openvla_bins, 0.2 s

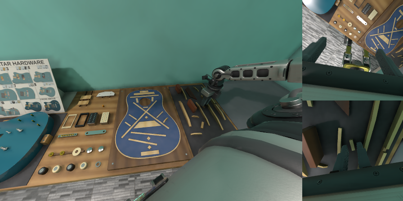R 330 17 622, 0 69 72, 89 -32 31, 20. L -351 -146 132, 0 69 72, 86 -37 35, 110. Base. Head -31 46. Camera 491, 0 -69 -72

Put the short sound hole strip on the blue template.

128 131 131 128 128 128 46 128 128 128 128 128 128 255 128 128 128 128 128
